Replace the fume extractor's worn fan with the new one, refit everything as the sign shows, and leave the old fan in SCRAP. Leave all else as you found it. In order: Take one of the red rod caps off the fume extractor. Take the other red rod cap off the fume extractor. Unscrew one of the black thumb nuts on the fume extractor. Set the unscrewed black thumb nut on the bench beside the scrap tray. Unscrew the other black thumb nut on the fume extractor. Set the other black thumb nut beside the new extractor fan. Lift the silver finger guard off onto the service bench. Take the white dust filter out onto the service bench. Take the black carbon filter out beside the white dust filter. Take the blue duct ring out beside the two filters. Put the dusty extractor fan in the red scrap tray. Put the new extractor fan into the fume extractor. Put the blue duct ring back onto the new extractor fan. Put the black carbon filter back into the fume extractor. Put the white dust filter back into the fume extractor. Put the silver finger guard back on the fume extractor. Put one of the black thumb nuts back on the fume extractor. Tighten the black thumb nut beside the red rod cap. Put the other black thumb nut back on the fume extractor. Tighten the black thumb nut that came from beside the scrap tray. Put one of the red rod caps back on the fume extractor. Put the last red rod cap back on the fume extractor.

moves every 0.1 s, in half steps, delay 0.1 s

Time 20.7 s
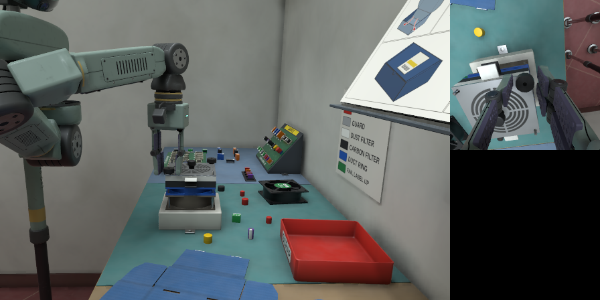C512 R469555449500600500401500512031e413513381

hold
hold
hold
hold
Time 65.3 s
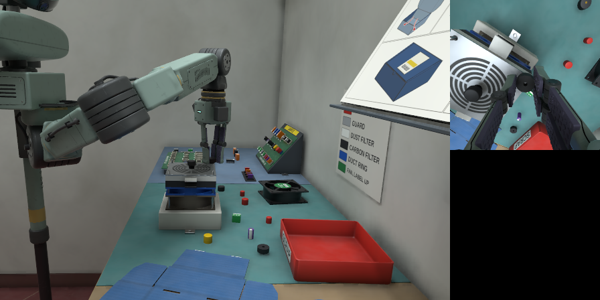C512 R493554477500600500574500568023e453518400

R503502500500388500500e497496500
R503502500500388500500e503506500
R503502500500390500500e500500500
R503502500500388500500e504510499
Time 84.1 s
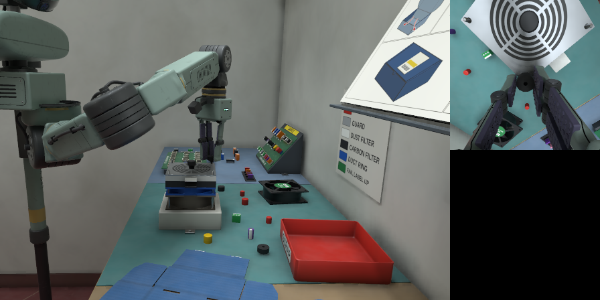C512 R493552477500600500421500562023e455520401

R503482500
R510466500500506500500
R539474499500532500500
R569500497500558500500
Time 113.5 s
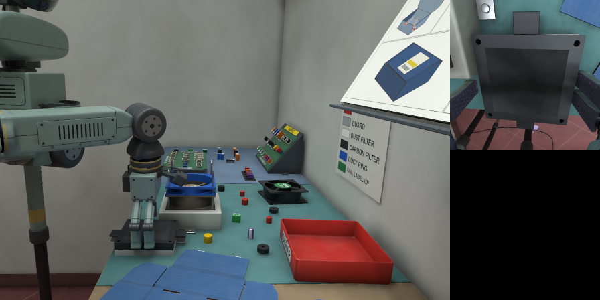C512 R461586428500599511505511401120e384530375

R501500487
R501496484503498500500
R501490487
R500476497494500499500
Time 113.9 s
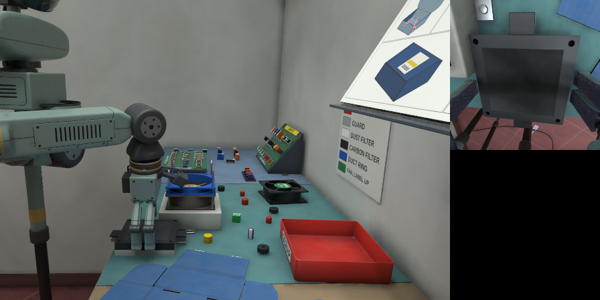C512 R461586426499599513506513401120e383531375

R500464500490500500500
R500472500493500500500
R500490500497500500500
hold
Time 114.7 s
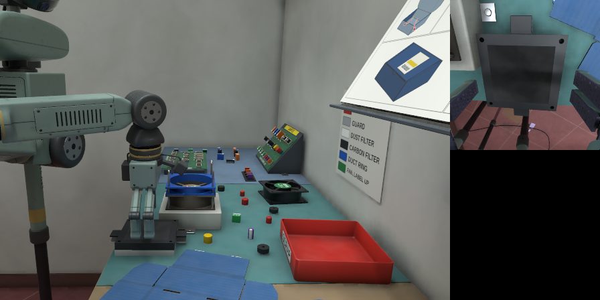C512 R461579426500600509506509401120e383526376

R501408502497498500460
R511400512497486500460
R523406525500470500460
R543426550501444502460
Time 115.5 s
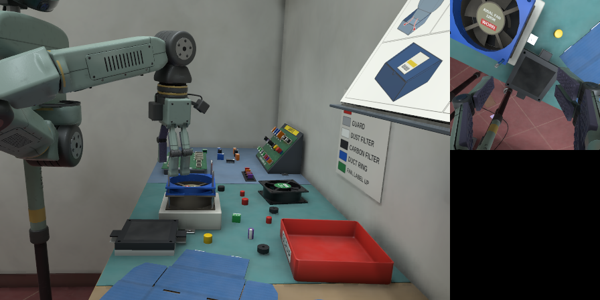C512 R474549439495600506558508419081e410514380

R574500583499402498460e632508548
R572502581500404497465e608486558
R566502576500412497500e592488560
R545512554500438497500e566504541
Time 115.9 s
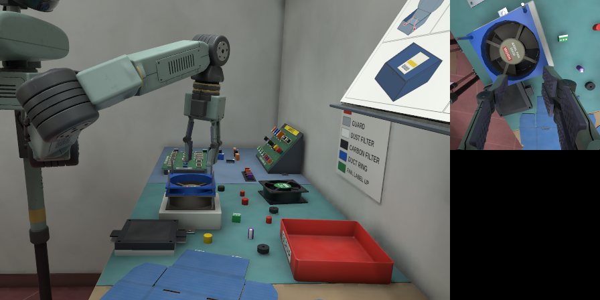C512 R489549456493600502597508476044e437514390

R524524527502468499500
R511518509502488499500
hold
hold
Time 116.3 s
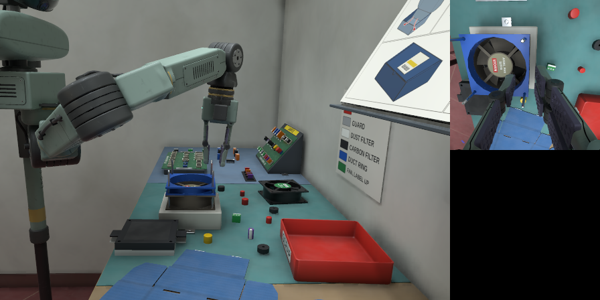C512 R496552464493600500599507507028e447516395

hold
hold
hold
R500518500
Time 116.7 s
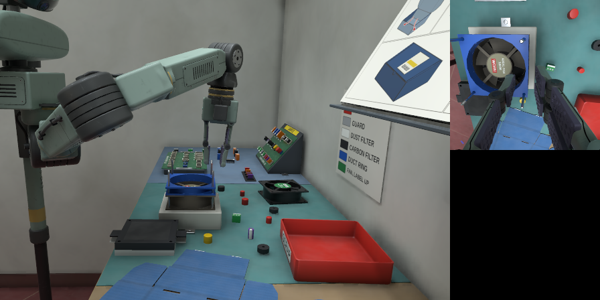C512 R496552464493600500600507507028e447516395

R498538501
R500556500
R500562500
R499552498
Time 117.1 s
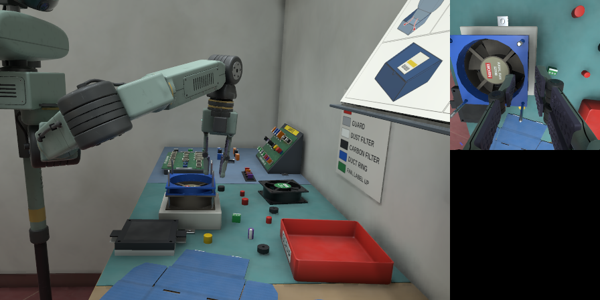C512 R496561464493600500600507507028e447519394

R498536501
R500516500
R500504500
hold
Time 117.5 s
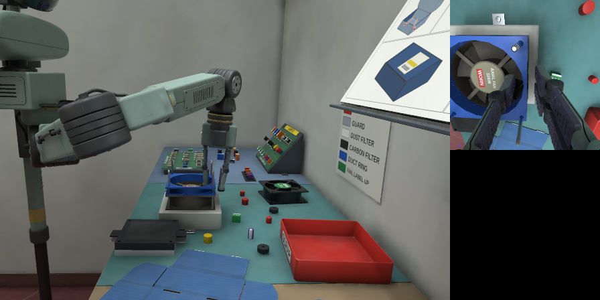C512 R495567464493600500600507507028e448523393

R500500500500500500472
R500500500
hold
hold
hold
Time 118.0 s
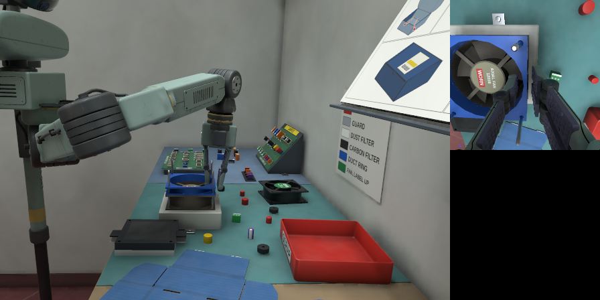C512 R495567464493600500600507507015e447523393

hold
hold
hold
hold
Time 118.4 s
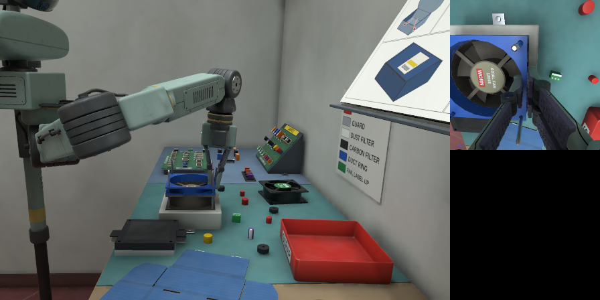C512 R495567464493600500600507507004e447523393

hold
R500482500
R500464500
R500450500
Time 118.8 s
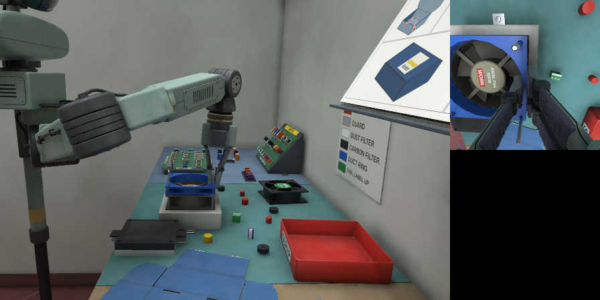C512 R495566464493600500600507507003e447523393

R500446500
R500444500
R500442500
R500440500
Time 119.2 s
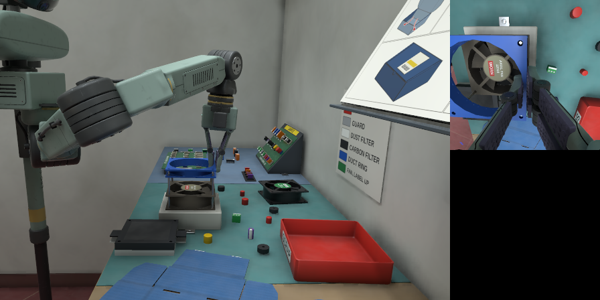C512 R495555464493600500600507507003e447518395

R497438495500504500500
R482454471500524500500
R464474442500548500500
R453492423500564500500
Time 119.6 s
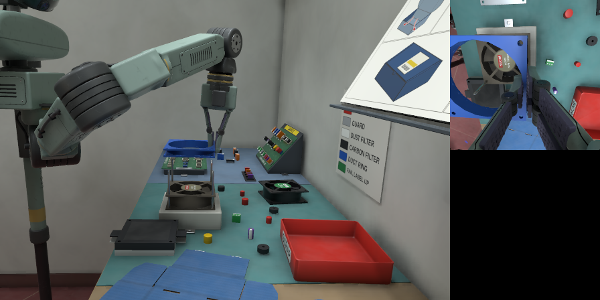C512 R494543462493600500600507500003e444512395

R449504421500570500500
R448510419500570503500
R448510417500572503500
R448508417500572503500e387494472
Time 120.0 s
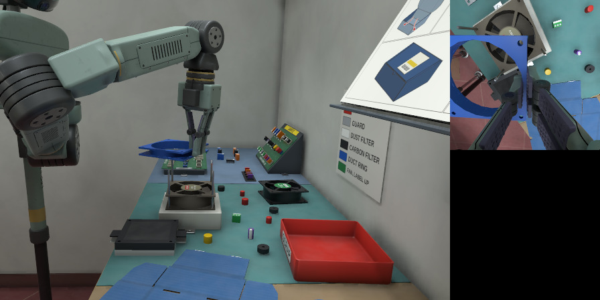C512 R483543446495600503588506452003e424510385

R448508417500572500500e384494482
R448510417500570500500e386498488
R448510417500570500500
R449516418500568503500
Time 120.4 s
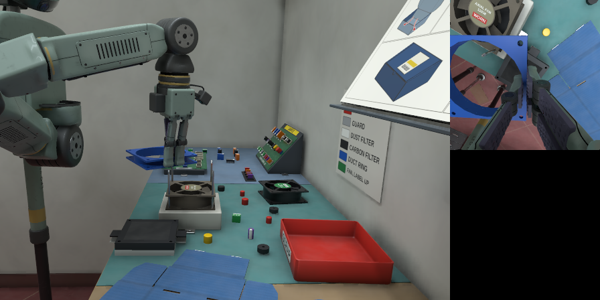C512 R472545428497600506552506415003e399510380

R453526423500564503500
R468558449498544501500
R484590474500524500500
R495608493500508500500
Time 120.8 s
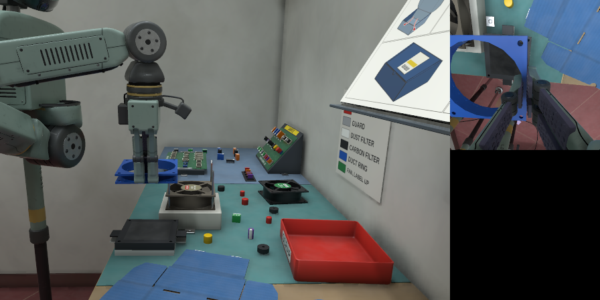C512 R463552413500600507510507401003e380512381

R499606498
R500590500
R500572500
R500548500
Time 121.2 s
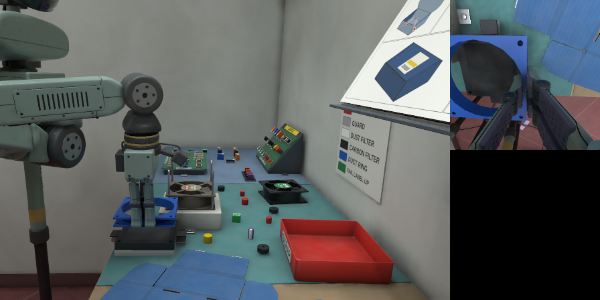C512 R462574412499600507507507400003e378522378

R500530500
R500514500
hold
hold
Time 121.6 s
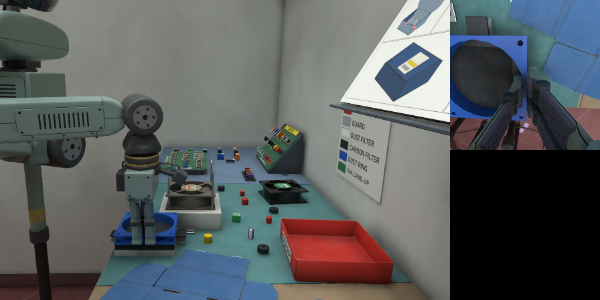C512 R462581412500600507507507400003e378525377

R500502500500500500522
hold
hold
hold
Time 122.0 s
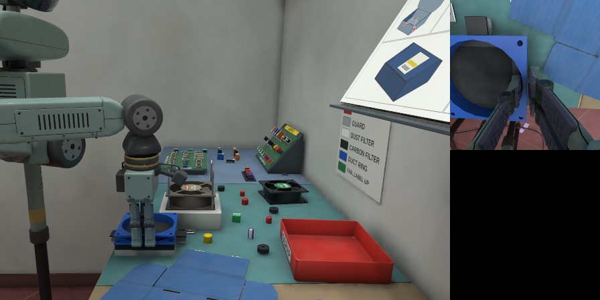C512 R462581412500600507507507400014e378526377

hold
hold
hold
hold
R500482500497500500500
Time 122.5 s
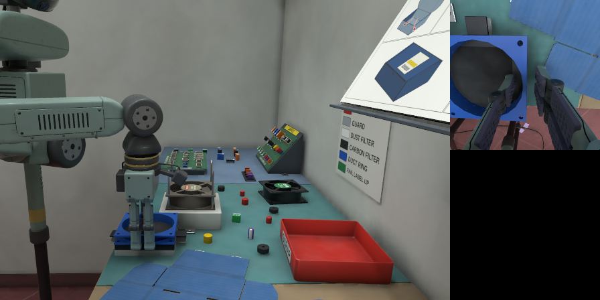C512 R462581412500600507507507400028e378526377

R501462502493502500539
R505438514493512500500
R510422527493524500500
R517418544497540500500e535446514
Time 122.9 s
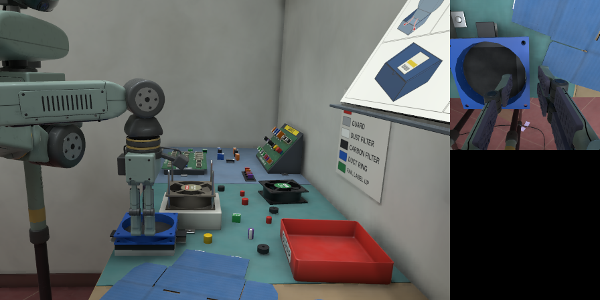C512 R463572414500600503501503400040e379520378

R523422560502552499500e546460509
R524426569504558499500e560480501
R525430573504562499500e569488500
R528450578503568500500e581488504
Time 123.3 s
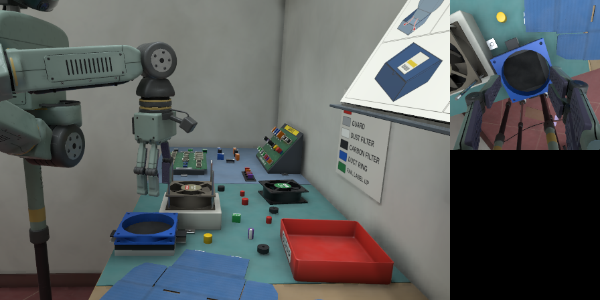C512 R468555426502600502465503407067e388511380

R533470587501578502500e598492506
R536488595500584503500e613500510
R536498595500584503500e611494522
R534500596500584503500e606486532
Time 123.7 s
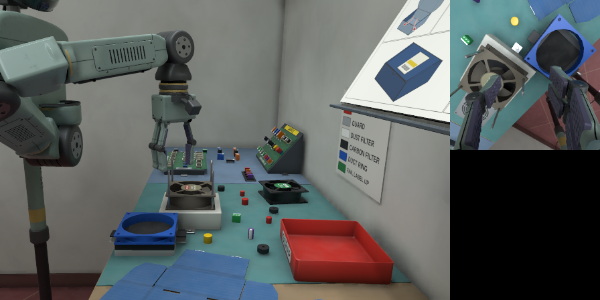C512 R474549445502600501420502440067e408509382

R532500590500580503500e598486538
R524502569500562503500e568486533
R517504544500542500500e536480526
R509502523502522499500
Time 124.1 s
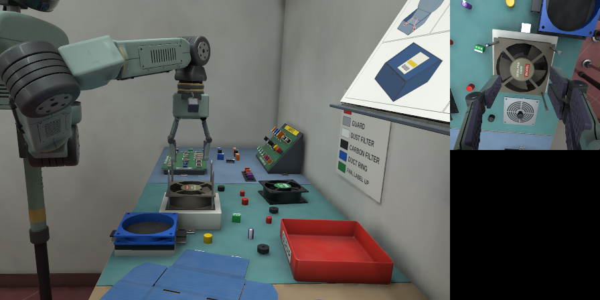C512 R480550461500600499401500487067e427506389

R503500508502508499500
hold
hold
R499516498
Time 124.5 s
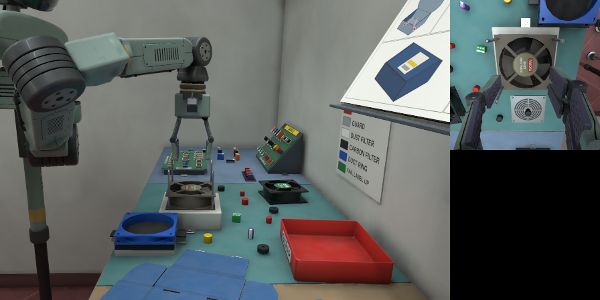C512 R481550463500600500400500493067e429503391

R499536498
R500556500
R500566500
R500566500
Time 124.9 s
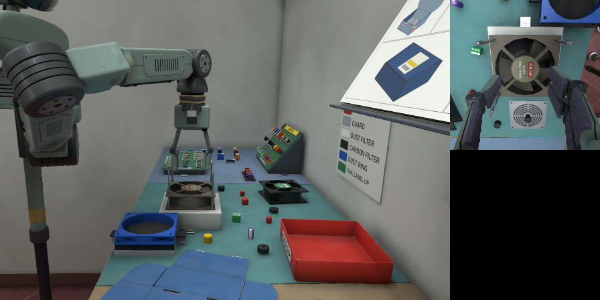C512 R481558463500600500400500493067e429506390

R500560500
R500546500
R500530500
R498514501
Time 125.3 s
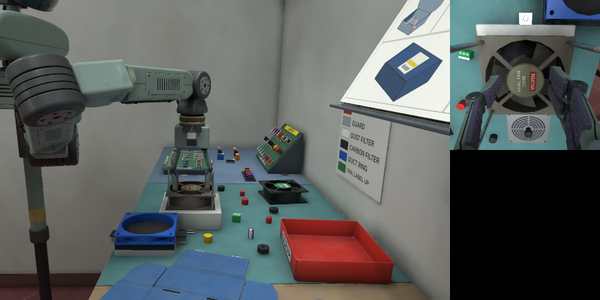C512 R481570463500600500400500493067e430510388

R500504500
R500500500500500500475
Re503508498
hold
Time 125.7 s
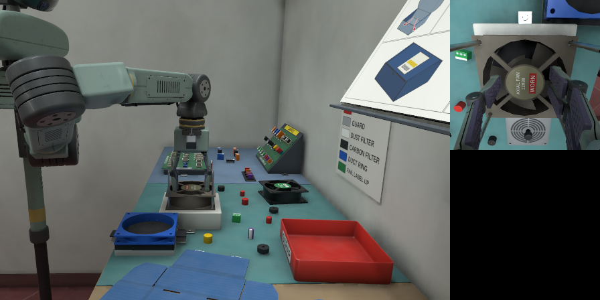C512 R481571463500600500400500493065e431510388

R502502499
hold
hold
hold
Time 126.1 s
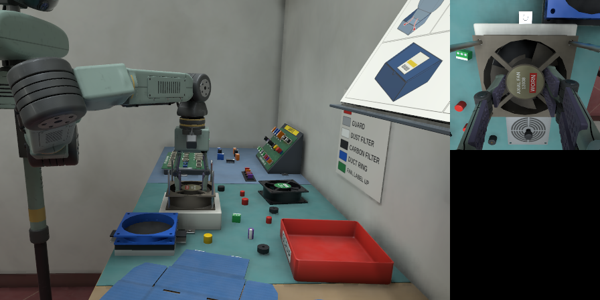C512 R481570463500600500400500493053e431511388

hold
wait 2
R500486500
R500468500
R499444498
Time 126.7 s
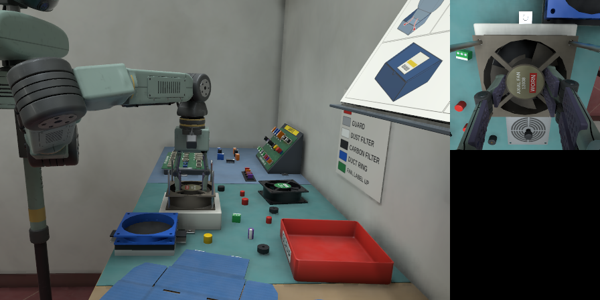C512 R481570463500600500400500493053e431511388

R499428498
R500414500
R500414500
R500422500
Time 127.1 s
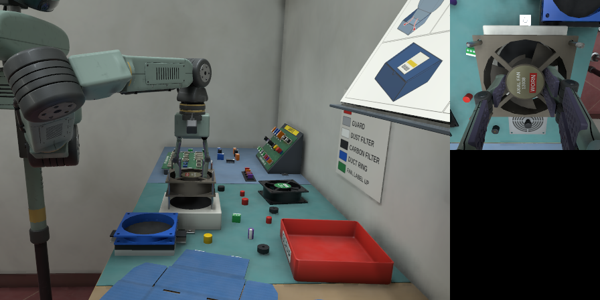C512 R481560463500600500400500493053e429507389

R499438498
R499444498
R498454501e503496505
R498470501e504500502
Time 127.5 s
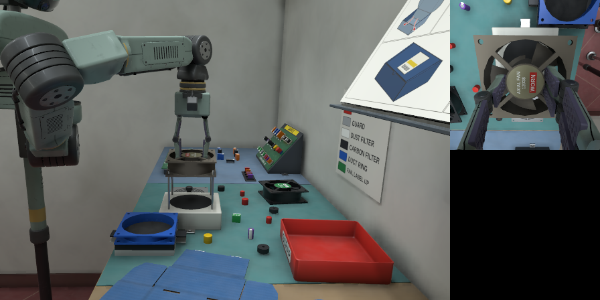C512 R481548463500600500400500493053e428502391

R500486503e501498502
Re503494505
hold
R501492504500498503500
